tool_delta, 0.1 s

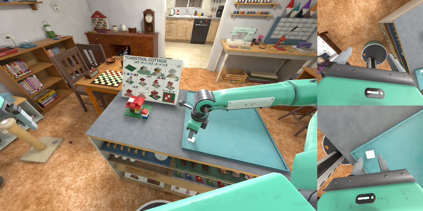R 171 494 329, -1 100 0, 55 0 83, 46. L -449 296 188, 0 100 -1, 81 0 58, 110. Base. Camera 561, 0 68 73, 100 0 0

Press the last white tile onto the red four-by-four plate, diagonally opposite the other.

R495500501500498497500 L500500500 B500500500
